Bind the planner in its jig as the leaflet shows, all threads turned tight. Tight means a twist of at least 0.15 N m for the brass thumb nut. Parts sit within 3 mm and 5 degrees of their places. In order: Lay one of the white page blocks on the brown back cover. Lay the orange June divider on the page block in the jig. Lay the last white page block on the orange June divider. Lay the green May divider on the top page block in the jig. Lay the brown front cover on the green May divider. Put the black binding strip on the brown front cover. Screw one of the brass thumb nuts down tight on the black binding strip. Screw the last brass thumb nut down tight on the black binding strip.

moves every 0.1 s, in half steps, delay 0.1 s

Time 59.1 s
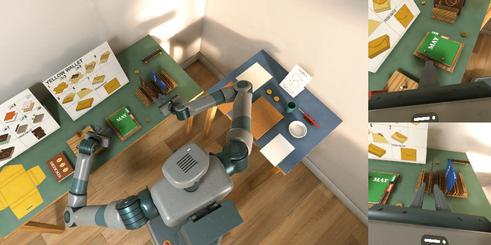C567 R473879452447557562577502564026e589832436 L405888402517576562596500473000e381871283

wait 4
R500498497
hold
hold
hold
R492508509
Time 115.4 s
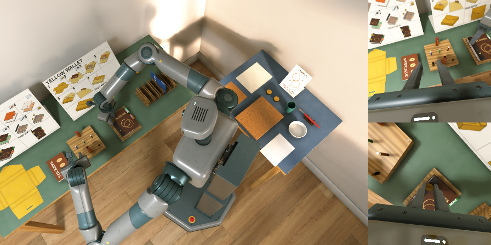C567 R406896420500600500538500592024e469790463 L372862355466577554585500553044e418855250

R503498500500638500500
R503498500500638500500
R503498500500638500500
R503498500500640500500
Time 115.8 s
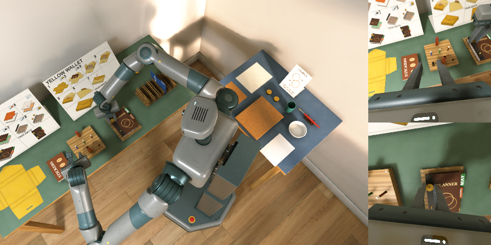C567 R406896420500600500594500535024e468787461 L372862355466577554585500553044e418855250

R503498500500640500500e490476477
R503498500500614500500
R503498500500570500500
R503498500500530500510
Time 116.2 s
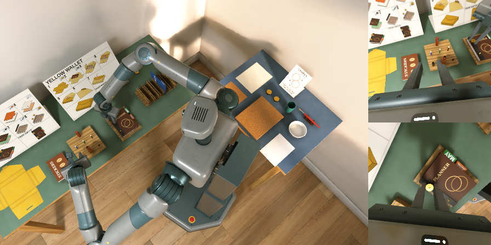C567 R406896420500600499594500465024e467782458 L372862355466577554585500553044e418855250

hold
R503498500
hold
R503498500501476502500
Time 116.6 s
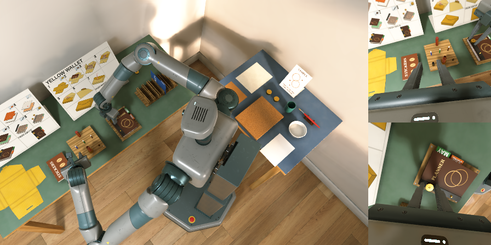C567 R406896420500600500584500446034e467781458 L372862355466577554585500553044e418855250

R503498500501436502500
R503498500500396500500
R503498500500376500500
R501498502500368500500
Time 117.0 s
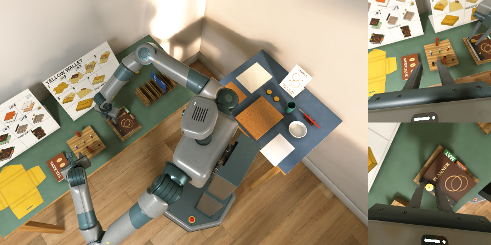C567 R407896420500600500594500465034e468783459 L372862355466577554585500553044e418855250

R503498500500366500500
R503498500500366500500
R503498500501366502500
R503498500501366502500e503518508
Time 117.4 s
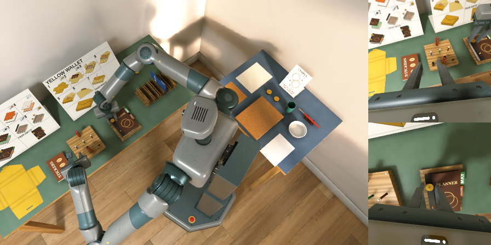C567 R406896420500600500587500549034e469788462 L372862355466577554585500553044e418855250

R502498499500366500500
R503498500500366500500
R503498500500366500500
R503498500500366500500
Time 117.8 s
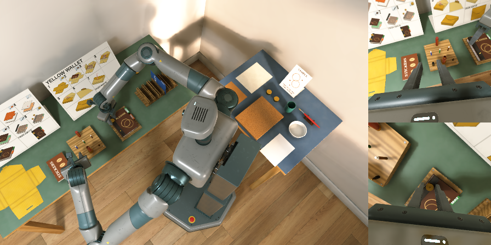C567 R406896420500600500527500596034e469791463 L372862355466577554585500553044e418855250

R503498500500368500500e500518503
R503498500500368500500
R503498500500366500500
R503500500500366500500
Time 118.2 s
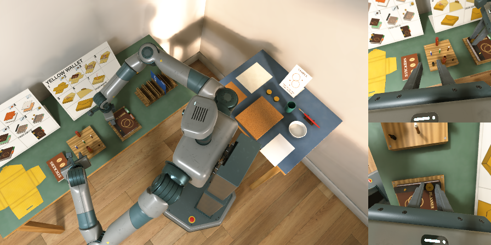C567 R406896420500600500451500587034e470793465 L372862355466577554585500553044e418854250

R503498500500366500500
R503498500500366500500
R503498500500366500500e500508500
R503498500500366500500
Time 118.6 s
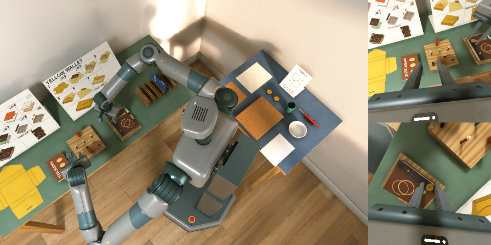C567 R407896420500600500403500526034e471796466 L372862355466577554585500553044e418854250

R503498500500366500500
R503498500500366500500
R503498500500366500500
R501498502500368500500
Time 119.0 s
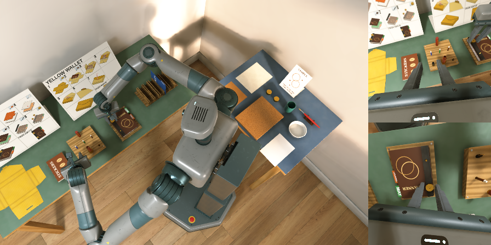C567 R407896420500600500409500458034e471797466 L372862355466577554585500553044e418855250

R503496500500368500500
R503498500500366500500
R503498500500366500500e496508498
R503498500500390500500
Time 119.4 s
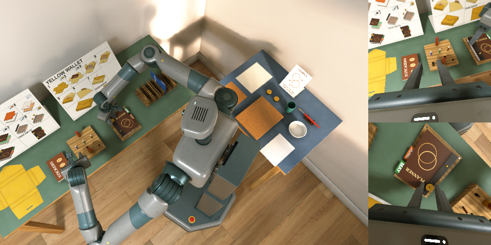C567 R406896420500600500465500406034e472799467 L372862355466577554585500553044e418855250

R503498500500432500500
hold
hold
hold
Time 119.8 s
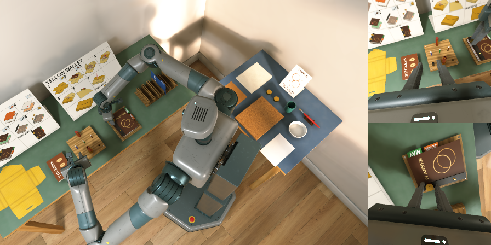C567 R407896420500600500523500403034e472800467 L372862355466577554585500553044e418854250

hold
R503498500501500502466
hold
hold
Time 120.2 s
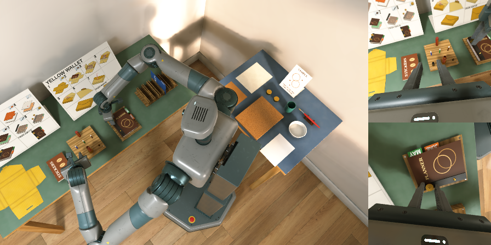C567 R407896420500600500524500403024e472800467 L372862355466577554585500553044e418855250

hold
R502498499500524500500
R502498499500566500500
R502498499500606500500
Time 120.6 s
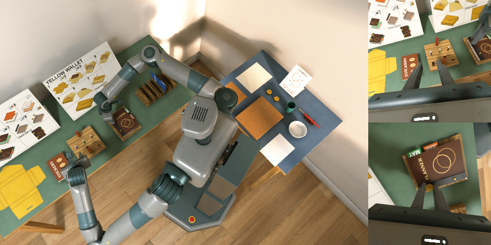C567 R407896420500600500518500402024e472799467 L372862355466577554585500553044e418855250

R503498500500628500500e496494495 Le498502501
R503498500500634500500
R503498500500636500500
R503498500500636500500
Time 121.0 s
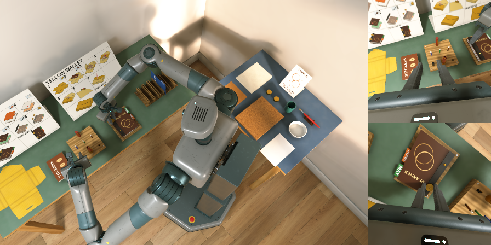C567 R407896420500600500448500415024e471798467 L372862355466577554585500553044e418855250

R503498500500638500500e495494494
R503498500501638502500 Le499506506
R503498500501638502500e494490492
R503498500501636502500 Le498508507
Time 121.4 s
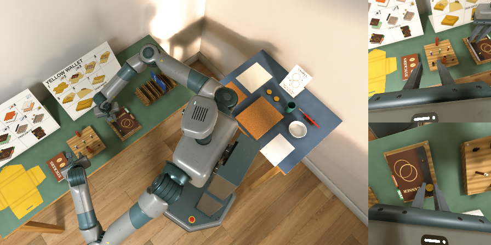C567 R406896420500600500405500469024e471797466 L372862355466577554585500553044e418854249

R503498500498636501500e494490492
R503498500498636501500
R503498500498636501500
R503498500500638500500
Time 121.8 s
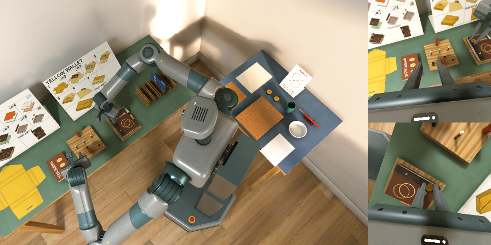C567 R406896420500600500417500556023e470795465 L372862355466577554585500553044e418855250

R503498500500638500500
R503498500500638500500e493484488
R504498499500638500500
R504498499500638500500
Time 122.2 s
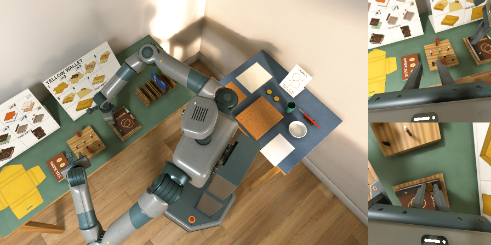C567 R406896420500600500473500596023e470793465 L372862355466577554585500553044e418855250

R504498499500638500500
R504498499500622500500
R504498499500592500500
R502498499500566500500
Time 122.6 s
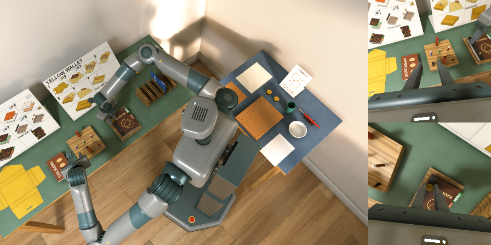C567 R406897420500600500555500584024e469790463 L372862355466577554585500553044e418855250

R502498499500552500500
R503498500500484500500
R503498500
hold
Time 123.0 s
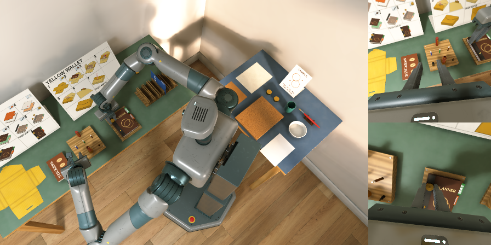C567 R407897420500600500567500574024e469789462 L372862355466577554585500553044e418855250

hold
hold
R503498500500500500512
hold
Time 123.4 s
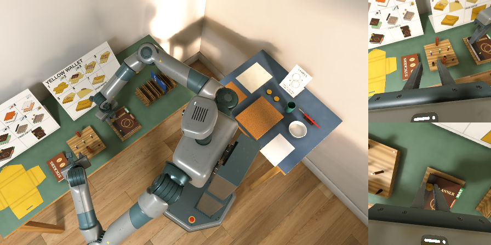C567 R407897420500600500561500579026e469790463 L372862355466577554585500553044e418855250

hold
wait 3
R503486500
R502464503
R508450517501490502508
